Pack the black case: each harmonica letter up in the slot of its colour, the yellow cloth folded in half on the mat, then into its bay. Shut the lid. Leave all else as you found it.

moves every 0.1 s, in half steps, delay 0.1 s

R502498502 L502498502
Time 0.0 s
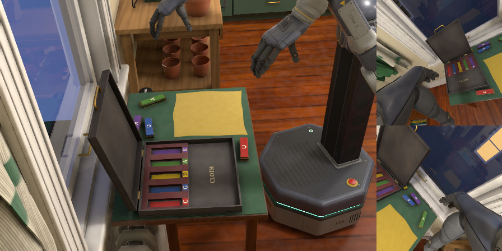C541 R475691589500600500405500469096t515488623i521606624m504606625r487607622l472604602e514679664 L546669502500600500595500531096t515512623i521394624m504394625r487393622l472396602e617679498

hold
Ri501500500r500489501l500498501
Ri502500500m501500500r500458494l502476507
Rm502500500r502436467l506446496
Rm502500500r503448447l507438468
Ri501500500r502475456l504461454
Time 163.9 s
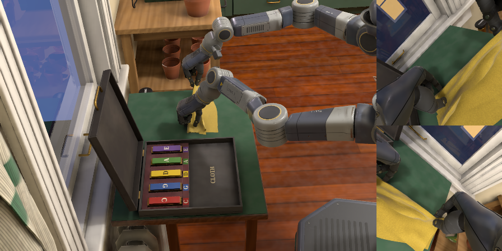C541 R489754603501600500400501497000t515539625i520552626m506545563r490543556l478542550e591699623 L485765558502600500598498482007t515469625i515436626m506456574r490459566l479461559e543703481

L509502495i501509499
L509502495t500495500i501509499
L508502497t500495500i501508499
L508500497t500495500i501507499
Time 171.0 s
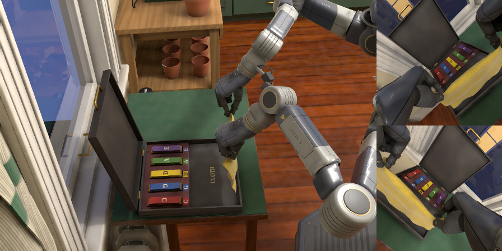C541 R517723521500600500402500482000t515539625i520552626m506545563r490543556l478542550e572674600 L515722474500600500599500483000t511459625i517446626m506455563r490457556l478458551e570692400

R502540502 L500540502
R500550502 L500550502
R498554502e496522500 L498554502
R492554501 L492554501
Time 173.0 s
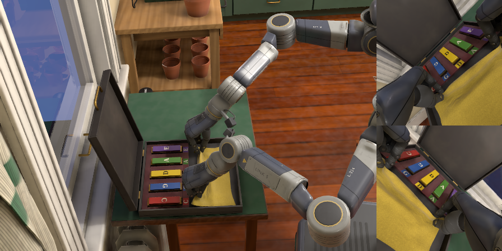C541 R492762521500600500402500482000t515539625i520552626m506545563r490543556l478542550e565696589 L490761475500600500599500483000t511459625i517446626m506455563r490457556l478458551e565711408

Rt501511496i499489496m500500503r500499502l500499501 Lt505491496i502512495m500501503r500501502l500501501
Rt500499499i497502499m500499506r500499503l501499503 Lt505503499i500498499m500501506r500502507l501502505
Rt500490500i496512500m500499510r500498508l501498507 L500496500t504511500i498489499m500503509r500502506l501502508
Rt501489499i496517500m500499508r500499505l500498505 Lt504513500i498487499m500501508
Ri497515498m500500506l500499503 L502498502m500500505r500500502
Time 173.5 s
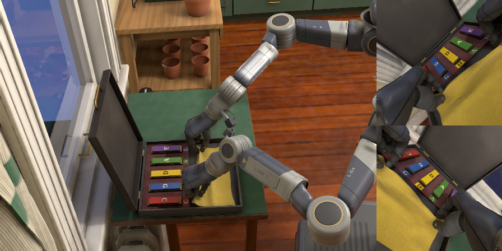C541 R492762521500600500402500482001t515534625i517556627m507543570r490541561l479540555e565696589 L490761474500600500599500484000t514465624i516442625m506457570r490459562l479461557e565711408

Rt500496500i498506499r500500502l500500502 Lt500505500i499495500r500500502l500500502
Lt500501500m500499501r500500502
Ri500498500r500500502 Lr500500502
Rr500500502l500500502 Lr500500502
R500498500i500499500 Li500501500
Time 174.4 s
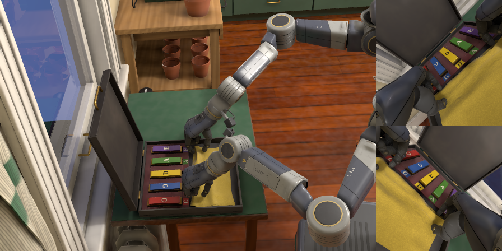C541 R492762521500600500402500482012t515528625i515566625m507544574r490541566l478539560e565696589 L490761475500600500599500483011t515472624i515435625m507456574r490460566l478461560e565711408

L502496502
R502494502 L502492502
R502476500 L502476502
R502456500 L504458500
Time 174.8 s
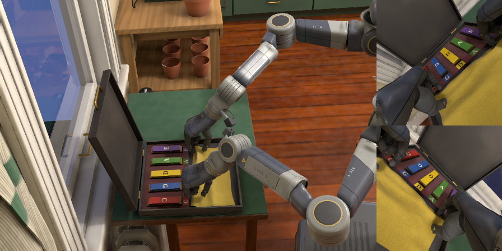C541 R492761521500600500402500482012t515528625i515566625m507544574r490541566l478539560e565696589 L490760475500600500599500484011t515472624i515435625m507456574r490460566l478461560e565711408

R510444501 L510444501e495468493
R520438502 L518438500
R532430502e506460517 L532430502e498484498
R540428503e510456519 L540428503e506466487
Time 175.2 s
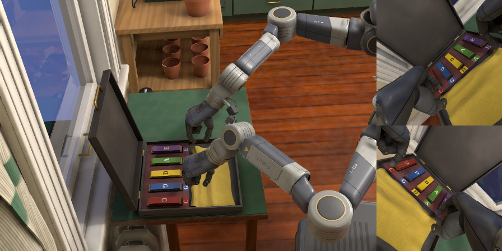C541 R494748521500600500402500482012t515528625i515566625m507544574r490541566l478539560e565690591 L492747475500600500599500484011t515472624i515435625m507456574r490460566l478461560e565705406

R536440502e508464515 L536440502
R526456501 L528456501
R514478502 L516478502
hold
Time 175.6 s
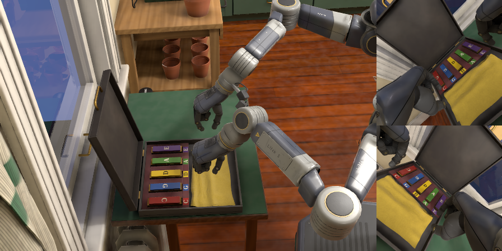C541 R501737521499600500402499482012t515528625i515566625m507544574r490541566l478539560e567682594 L499736475500600500599500483011t515472624i515435625m507456574r490460566l478461560e566699404

hold
hold
L502498500
Lt500504502i500494502m499500505r500501501
Lt500516503i500483503m499499520r500503512l501502505
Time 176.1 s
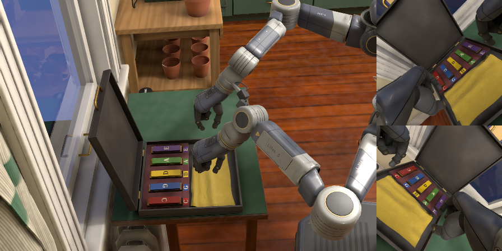C541 R501737521500600500402500482012t515528625i515566625m507544574r490541566l478539560e568682595 L499736475500600500599500483011t515472624i515435625m507456574r490460566l478461560e566699404

Lt500530501i501470501m498478542r499493538l501500525
Lt500534497i504468497m498445545r496458554l497477546
Lt500526496i504477496m498446530r498431542l492442540
Li505488497m500462509l492437518
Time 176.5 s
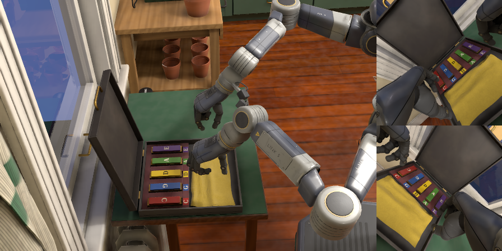C541 R501737521500600500402500482012t515528625i515566625m507544574r490541566l478539560e568682595 L499736475500600500599500483075t515503625i517402626m504423623r488441615l478453597e566699404

Lm500481500r500474501l496460498
Lr500491498l500484493
Ll500493496
R503498506t500496500i500504500 L500494504t500496501i500508501m500505500r500501499l500501501
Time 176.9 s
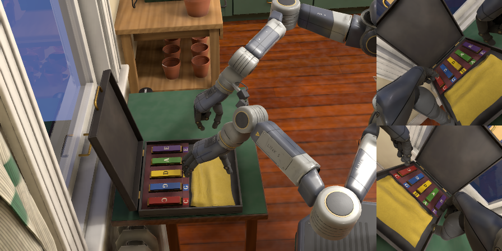C541 R501737521500600500402500482012t515528625i515566625m507544574r490541566l478539560e568682595 L499736475500600500599500483096t515512623i521394624m504394625r488396622l472399604e566699404

R511496527t500488500i500512500 L487480509499500506500t500488501i500516501m500512500r500510499l500507504
R518492554t500482500i500518500 L468464515501498512500t500486501i500515501m500512500r500511500
R525488583e539494567 L451444523502496518500t500487500i500512500m500512500r500511500l501508504
R531488600e553488579 L438430529501494522500t500488500i500512500m500512500r500512500l501510503
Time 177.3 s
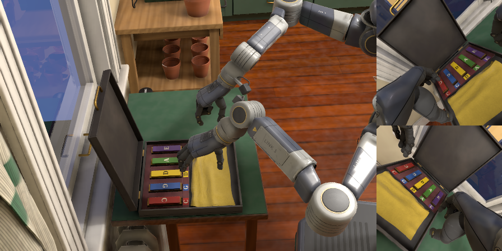C541 R503736529500600500402500482032t515515625i515580626m507544574r490541566l478539560e570682600 L494730477494600501599506484077t515500624i521410625m504406625r487405622l472404607e564697405

R532488604 L432426531501494522500t500487500i500512500m500512500r500511500l500511502
R532488604 L430426530501494524500t500486500i500512500m500512500r500512500l500512501e463466538
R531488602 L430426528501494524500t500488500i500512500m500512500r500512500l500512500
R529488598e566500556 L432424529501494524500t500490500i500510500m500512500r500512500l500512500
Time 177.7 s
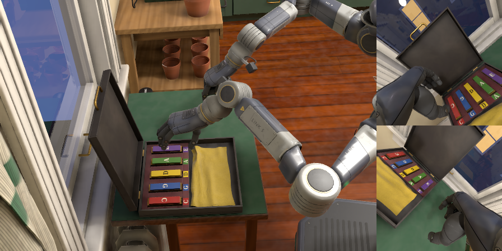C541 R510733552499600500402499482040t515509625i515584625m507544574r490541566l478539560e584681617 L478714483477597501597523489047t515485624i521424625m504420625r488419622l472418609e556691413

R523490577e554498540 L432424529503494525500t500491500i500505500m500510500r500511500l500510500
R518494552 L430426528503494527500t500498500i500503500m500505500r500505500l500505500
R509498525 L430428528501494524500t500497500m500503500r500504500l500503500
R503498506 L430426528501494524500t501500500m500501500l500501500
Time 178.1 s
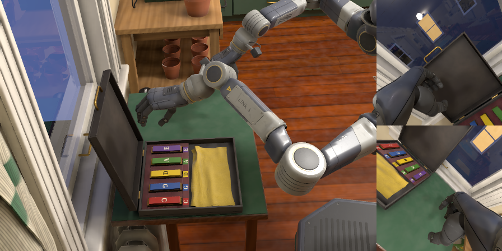C541 R514732567500600500402500482040t515509625i515584625m507544574r490541566l478539560e597681627 L461698490460592501591540494030t515477624i521432625m504431625r488430622l472429609e550684423

L430428528501496524500t501494499i500503499m500502499e478472556
L431428526501496526500t500499500i500501500m500501500
L435428525501494524500t500494499i500503500m500502500
L441434525501494522500t499501500i500498500m500499500
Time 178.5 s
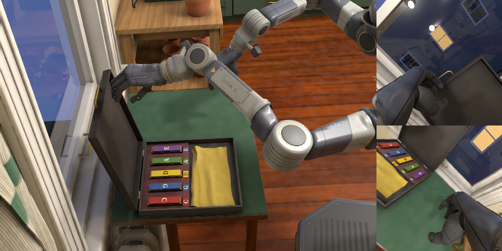C541 R514732567500600500402500482040t515509625i515584625m507544574r490541566l478539560e597681627 L445682496445583500583555497025t516474624i521434625m504433625r488432622l472430609e544679435

L456452519502496518500
L473472511501498512500t500502501i500498500m500499500
L488486503
hold
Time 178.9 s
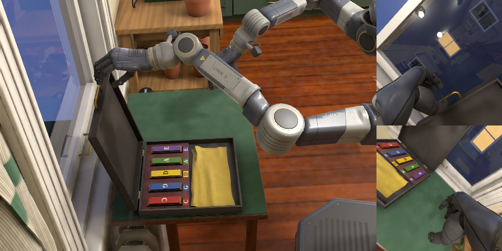C541 R514732567500600500402500482040t515509625i515584625m507544574r490541566l478539560e597681627 L436673500436577500577564500026t515474624i521433625m504432625r488432622l472430609e542676446

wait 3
L502498498
hold
R500498498
hold
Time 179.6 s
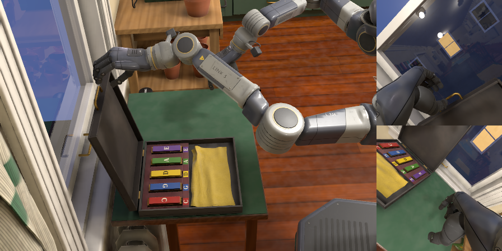C541 R514732567500600500402500482040t515509625i515584625m507544574r490541566l478539560e597681627 L435672500436577499577564500026t515474625i521433625m504432625r488432622l472430609e542676447

hold
hold
L490514499
L480528500
L478532500
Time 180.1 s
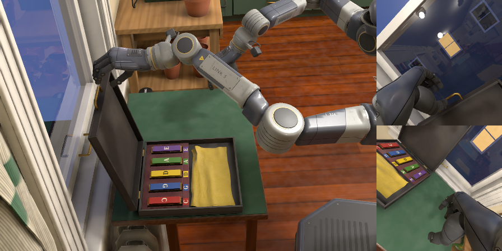C541 R514732567500600500402500482040t515509625i515584625m507544574r490541566l478539560e597681627 L434673500436577499577564500026t515474625i521433625m504432625r488432622l472430609e542676447

L480526498
L484520498e496504516
L488516499
L488516499
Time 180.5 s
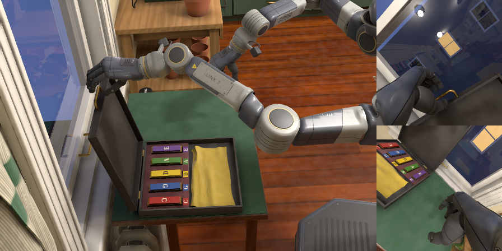C541 R514732567500600500402500482040t515509625i515584625m507544574r490541566l478539560e597681627 L429680500436577499577564500026t515474625i521433625m504432625r488432622l472430609e541679450

L488516499
L492514497
L496510498
Lt500501500
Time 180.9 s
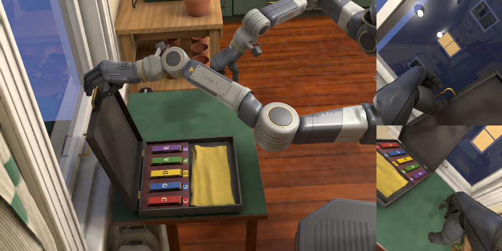C541 R514731567500600500402500482040t515509625i515584625m507544574r490541566l478539560e597681627 L427682500436577500577564500025t515473624i521433625m504432625r488432622l472430609e540680452

Lt500502500
L498504498t500501500i500503500m500504500r500505500l500504500
Li500504500m500505500l500505500
Lt500502500i500504500r500506500l500505500
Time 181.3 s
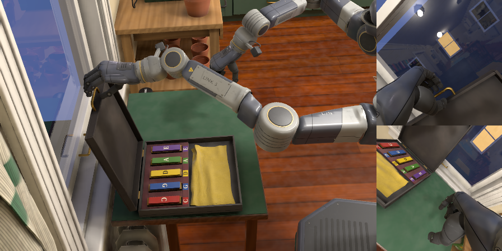C541 R514732567500600500402500482040t515509625i515584625m507544574r490541566l478539560e597681627 L427682500436577499577564500022t515472624i521434625m504434625r488434622l472432609e540680452

Li500504500m500505500r500506500l500506500
Li500504500m500505500r500506500l500506500
Li500505500m500505500r500506500l500506500
Lt501502501i500505500m500499500r500501500l500506500
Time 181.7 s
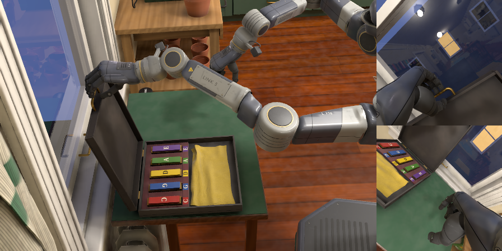C541 R514732567500600500402500482040t515509625i515584625m507544574r490541566l478539560e597681627 L427682500436577500577564500018t514473624i521439625m504440625r487441622l472439609e540680452

Li500505500m500499500l501506500
Lt501494499i500503499m500503499r500502499l501502500
Lt501493499
L504506496t501492499i500504498m500505499r500502499l500501500
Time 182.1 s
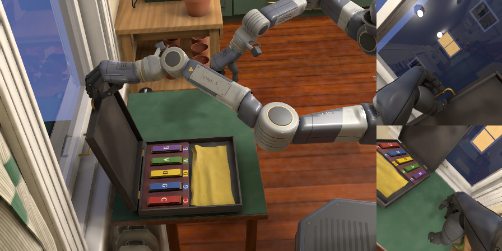C541 R514732567500600500402500482040t515509625i515584625m507544574r490541566l478539560e597681627 L427682500436577500577564500017t514473624i521441626m504440625r487442622l473445609e540680452

L530504497
L559502497
L585504498i500505499e511504437
L603508500e518500434
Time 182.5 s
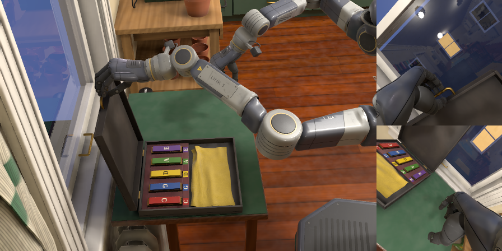C541 R514732567500600500402500482040t515509625i515584625m507544574r490541566l478539560e597681627 L435680500435576500576565500013t515469624i521440626m504440626r487442622l472446609e541680446

L609516498r500501500e519506438
R500500500 L607526498t500498499i499506498e518510448
L583530499t500495499i499508498m501506499e514510461
L542514499t500501501i500503500m500503500r500501500l500501500
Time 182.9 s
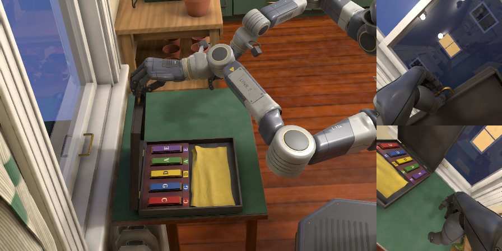C541 R514732567500600500402500482040t515509625i515584625m507544574r490541566l478539560e597681627 L458682500435576499576565500003t516463622i521445624m504444625r487443622l472445610e545680432

Lt500501501i500502500
Lt500500501i500502500m500502500
L500500500500500500500t500499500i500503499m500502500r500501500
Lm500502500l500501499
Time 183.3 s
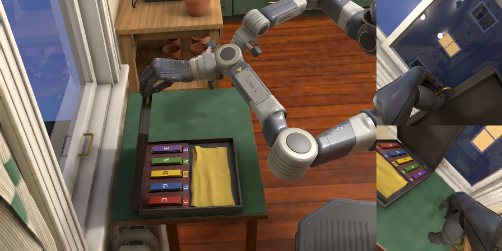C541 R514732567500600500402500482040t515509625i515584625m507544574r490541566l478539560e597681627 L461683500435576499576565500000t516462623i521447625m504447625r487443622l472446610e546680430

Lt500498499i500504499m500502499
Lr500501500
Lt500497499i500503499m500502499
L504500498t500496499i499503499r500501499
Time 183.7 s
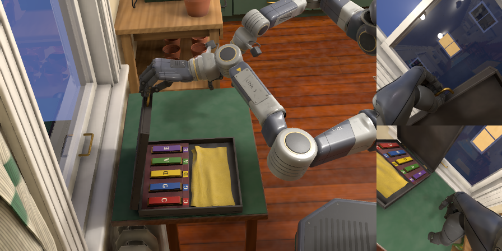C541 R514732567500600500402500482040t515509625i515584625m507544574r490541566l478539560e597681627 L461683500435576499576565500000t516461622i521449624m504449624r487444622l472446609e546680430

L523506497t501495499i499504499r500502499
L551516498t501494498m500501500
L577526499502500498500t501493498i500506498m500502500e511512475
L591536498t501492498e513510473
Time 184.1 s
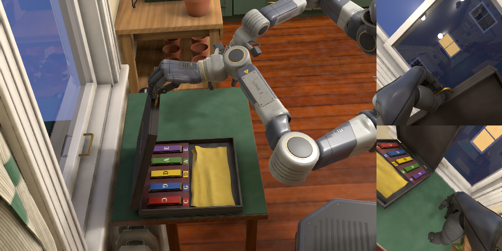C541 R514732567500600500402500482040t515509625i515584625m507544574r490541566l478539560e597681627 L468685500435576499576565500000t516460622i520449625m504451624r487446621l472446609e547682428

L595546499t501491497i500507497m500502499e511520477
L595552499t501490496i499508497m500503499e508524485
L591560500t501489496i499509497e506524487
L587564500t501487495e503524492
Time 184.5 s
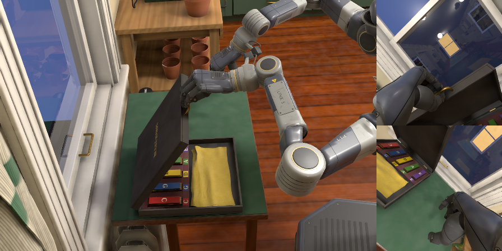C541 R514732567500600500402500482040t515509625i515584625m507544574r490541566l478539560e597681627 L489695500435576500576565500000t516459622i521450625m504453623r487447621l472446609e549685423

L583572499t501486495i499510496m501503499r501501500e498532500
Re498506500 L576578501500498498500t502484494i498511496m501503499e495538507
L568582500t502482493i498512495m501504499e495540511
L563586499t502480492r500501500e495540511
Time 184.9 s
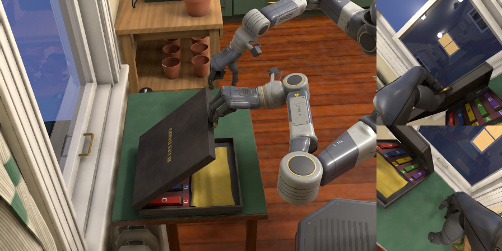C541 R514731567500600500402500482040t515509625i515584625m507544574r490541566l478539560e597682627 L507710501435576500576565500000t515460623i520451625m505454624r488447621l472446609e550691422

L559592497t503478490i500513494m500505498e496546516
L553596498t503476489e496550520
L542594499t503475488i501514493r500501500e498548520
L534586498i502515493m501505497e500544516
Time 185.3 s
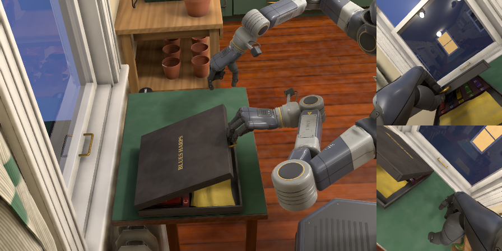C541 R514732567500600500402500482040t515509625i515584625m507544574r490541566l478539560e597682627 L519729501435576500576565501000t515460623i517452624m504455624r488448621l472447609e549701426

L527570497t504474488r500501499e503536512
L520554498t504474488i501516493r500502499e503528512
L514544498t503473487i500517492m499506497e503520508
L512542499t503473486i499519491e503520506
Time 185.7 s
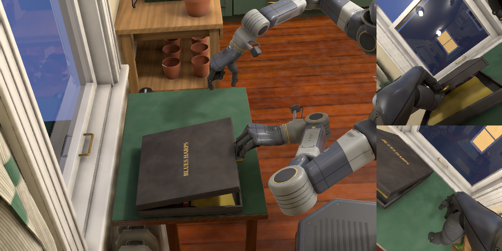C541 R514732567500600500402500482040t515509625i515584625m507544574r490541566l478539560e597682627 L524744500436576500576564501000t516459623i520451625m506455624r488450620l473446609e549709429

L512542499t503472485m500507496e504520504
L510542499t504471485i498520490e510528499
L508536499t504470484i497521490e517534494
L508530499t504469483i497521489r500501500e517532492
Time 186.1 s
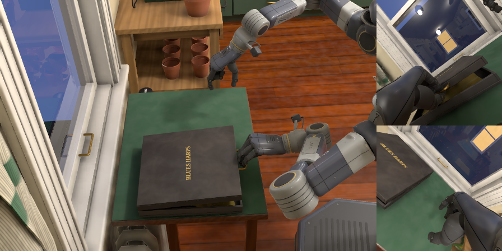C541 R514732567500600500402500482040t515509625i515584625m507544574r490541566l478539560e597682627 L525753500436577499577564501000t516458623i521451625m503457623r488450620l473446609e550714430

L506524499t505468482i497523488m502506496e515526494
L506522499e515524492
L504524498r500501500l499502500e517524492
L504526498r500502500e517524494
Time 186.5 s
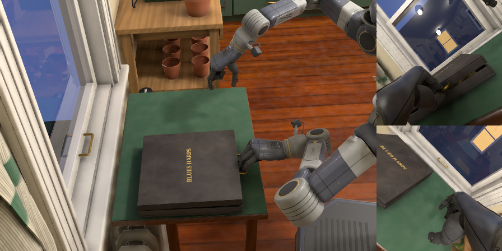C541 R514732567500600500402500482040t515509625i515584625m507544574r490541566l478539560e597682627 L526758500435576499576565501000t516457622i521450625m504457623r488451620l473445609e553720429

L504518500e511516495
hold
L504512498r501502499
hold
Lt504473485i497523489l499503499
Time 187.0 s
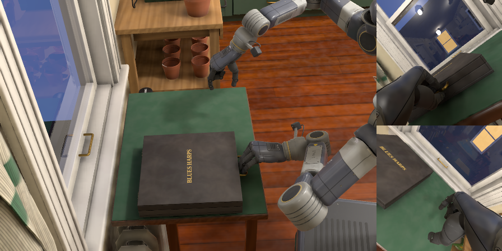C541 R514732567500600500402500482040t515509625i515584625m507544574r490541566l478539560e597682627 L526760500435576499576565501000t516455622i522449626m504458623r488452620l474444610e556723428

L508504499t502487495i498511496m501502499r500501500l499502500
L510496499t500501500i500501500m500499500r499499500l499500500e511512495
L512490499t500502500i500499500m500498500r499498500l500498500e515516492
L516484500t500503500i501496501m499497500r500497500e515516494
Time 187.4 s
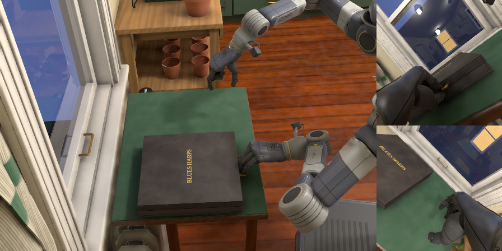C541 R514732567500600500402500482040t515509625i515584625m507544574r490541566l478539560e597682627 L526760500436577499577564500000t516457623i521447626m504456623r488451620l474444610e556724428

L514484500t500503500i500496500m499496500r500496500l501499499e513514493
Lt499510501i500488500m499488501r500490501l500494499e513514493
L506490501t499514501i500491497m500483500r500491500e513514493
Lt499514501i500485497m500483500r500491500l498493500e513514495
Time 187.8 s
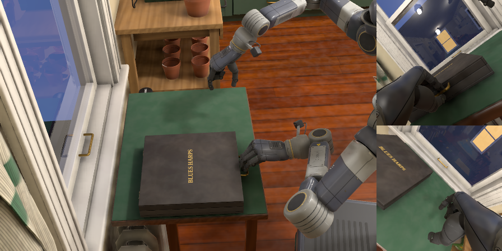C541 R514732567500600500402500482040t515509625i515584625m507544574r490541566l478539560e597682627 L528758500436577500577564501004t515464623i521442627m502448624r487443621l474440609e559728426

Lt500505501i500489497m502486500r500494500
Lt500498500i500495500m502489501r500497500
Li500497502m502491502
Lt500497500i500499502
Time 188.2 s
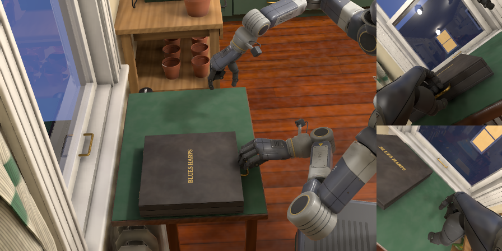C541 R514732567500600500402500482040t515509625i515584625m507544574r490541566l478539560e597682627 L529757500436577500577564501022t515472624i521435623m504435623r487436621l473435609e561730426

Li500499502m501494503
Lm501495503
Li500499502m500495504
Lt500504500i500494501m500490504r500496500l500495500
L500488498t500512500i499484501m500480503r500488500l500487500e511508493
L506468499t500520500i499472499m500471502r500481501l499483501e521518492
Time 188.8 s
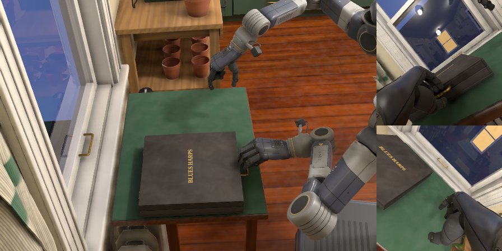C541 R514732567500600500402500482040t515509625i515584625m507544574r490541566l478539560e597682627 L529757500436576500576564501020t515471624i521436625m505435624r487435621l473434609e561730426

L510450499500500496500i499471498m500472500r500483500l500487500e529528493
L512444499501500490500i500488499m499491499e526530501
L510430499500500482500i501503500m499504499l500495499
L508416499499500472500i501508501m499509500e470496537
